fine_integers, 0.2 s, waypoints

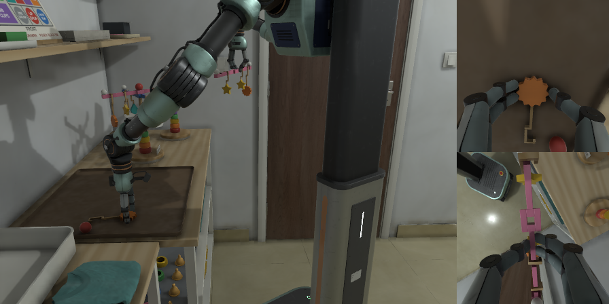R 664 -85 1212, 1 0 -100, 87 50 1, 2, tips 0 -10 145, 12 9 146, -12 9 146. L 251 598 841, 1 0 -100, -94 34 -1, 48, tips 0 34 146, 12 -31 147, -12 -31 147. Base. Camera -784 830 1390, 81 -48 -33, -51 -86 -2
66375,-8528,121211,15707,27124,63,177,0,-1014,14504,1152,858,14618,-1151,887,14620,25122,59790,84069,-17972,25693,-83,4833,0,3428,14566,1152,-3106,14664,-1151,-3125,14676,0,0,0

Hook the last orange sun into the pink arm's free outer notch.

66404,-8484,121244,15715,27128,67,0,0,1301,13285,1152,-1231,13523,-1152,-1021,13709,25211,59789,84220,-17970,25665,-161,3281,0,2623,14398,1151,-2757,14585,-1151,-2681,14599,9,-6,-3
